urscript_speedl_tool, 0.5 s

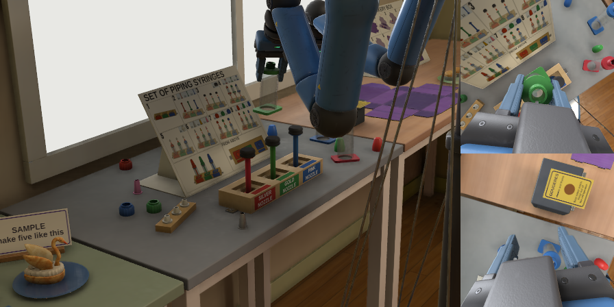R 260 506 2180, 7 92 39, 98 0 -19, 69. L 87 410 1793, -13 89 44, 99 7 15, 44. Base. Camera 1554, -1 33 95, 100 3 0

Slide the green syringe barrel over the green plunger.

speedl(in_tool([0.000, 0.000, 0.000, 0.00, 0.00, 0.00]), a=5) # right
rq_move(69) # right
speedl(in_tool([0.000, 0.000, 0.000, -0.01, 0.00, -0.01]), a=5) # left
rq_move(161) # left
set_base([-0.056, -0.031, 0.000])
